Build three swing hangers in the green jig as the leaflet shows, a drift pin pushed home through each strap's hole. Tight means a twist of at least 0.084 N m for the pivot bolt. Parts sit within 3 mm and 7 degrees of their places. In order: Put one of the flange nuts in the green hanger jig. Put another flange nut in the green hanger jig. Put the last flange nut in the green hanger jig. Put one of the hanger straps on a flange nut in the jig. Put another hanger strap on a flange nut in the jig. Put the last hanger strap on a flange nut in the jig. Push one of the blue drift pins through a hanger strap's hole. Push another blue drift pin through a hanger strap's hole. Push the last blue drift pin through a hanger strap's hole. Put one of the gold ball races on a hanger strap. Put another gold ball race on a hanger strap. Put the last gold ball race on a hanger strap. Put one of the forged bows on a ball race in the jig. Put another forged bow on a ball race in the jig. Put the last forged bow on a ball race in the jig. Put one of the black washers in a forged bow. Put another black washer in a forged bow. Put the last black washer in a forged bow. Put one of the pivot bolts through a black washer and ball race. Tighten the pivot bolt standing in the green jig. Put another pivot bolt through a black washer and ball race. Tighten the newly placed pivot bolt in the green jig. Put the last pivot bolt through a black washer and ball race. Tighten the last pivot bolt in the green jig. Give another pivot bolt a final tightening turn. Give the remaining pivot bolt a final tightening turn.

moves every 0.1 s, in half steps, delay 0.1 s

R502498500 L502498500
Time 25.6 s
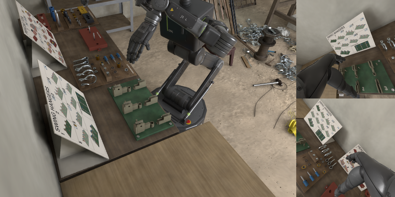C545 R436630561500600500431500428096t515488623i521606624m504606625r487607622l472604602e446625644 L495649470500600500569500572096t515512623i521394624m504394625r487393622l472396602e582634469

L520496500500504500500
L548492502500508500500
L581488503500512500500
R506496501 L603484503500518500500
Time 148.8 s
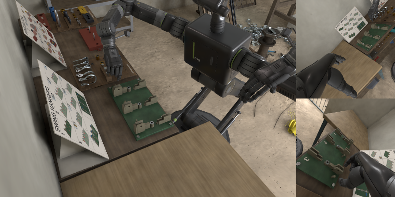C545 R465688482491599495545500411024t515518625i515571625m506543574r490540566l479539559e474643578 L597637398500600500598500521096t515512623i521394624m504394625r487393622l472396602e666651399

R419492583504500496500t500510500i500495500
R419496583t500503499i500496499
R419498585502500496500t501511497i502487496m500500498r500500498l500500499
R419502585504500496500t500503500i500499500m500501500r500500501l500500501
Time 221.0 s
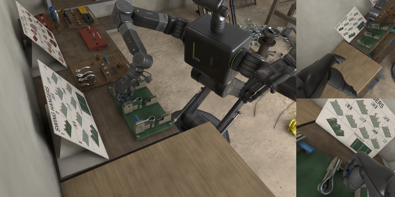C545 R478706453501600499409500458000t518538606i519554608m507545563r490543556l478542551e473635536 L597637398500600500598500521096t515512623i521394624m504394625r487393622l472396602e666651399

R505496494t502513493i504484487
R507496491t502512494i504485488
R507498491498500498500t502511495i504486489e505496488
R507498489496500498500i503486489
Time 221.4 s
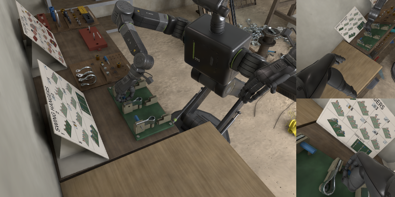C545 R479706452500600500409500458000t518538606i519554608m507545563r490543556l478542551e474635534 L597637397500600500598500521096t515512623i521394624m504394625r487393622l472396602e666651399

R505500488494500497500t501510495
R503500494i503487490
R502498500t501510496
hold
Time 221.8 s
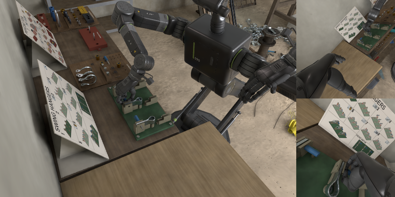C545 R480706449502600497409501458000t518538606i519554608m507545563r490543556l478542551e474635533 L597637397500600500598500521096t515512623i521394624m504394625r487393622l472396602e666651399

Rt501509496
hold
R500498502t500505498i501493495
Rt500501500i500499500
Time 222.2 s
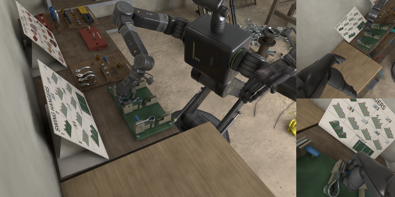C545 R480706449502600497409501458000t518538606i519554608m507545563r490543556l478542551e474635533 L597637398500600500598500521096t515512623i521394624m504394625r487393622l472396602e666651399

Rt500499500i500501500
Rt500498500i500502500
Rt500498500i500502500
Rt500497501i500503500
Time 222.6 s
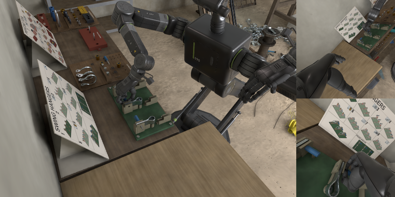C545 R480706449502600497409501458000t518536606i519556608m507545563r490543556l478542551e474635533 L597637398500600500598500521096t515512623i521394624m504394625r487393622l472396602e666651399

Rt500493502i499507500m500499504r500498503l500499503
Rm500498507r500499503
Rt500497499m500499509r500498507l501498506
Rt500501499r500500504l500499503
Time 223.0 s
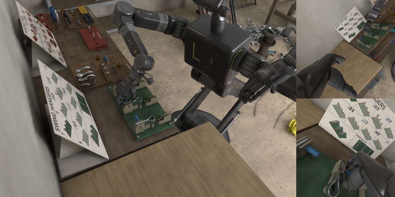C545 R480706449502600497409501458008t518530608i518562608m507543566r490542558l478541553e474635533 L597637397500600500598500521096t515512623i521394624m504394625r487393622l472396602e666651399

R500488504500498502500t500502499i500500499m500501504r500500502l500500503
R499468508504496504500m500501503r500500502l500500502
R490462525506496503500t500505500i501495500r500499504l501499503
R476474552t500503499i500497499m500500501r500499503
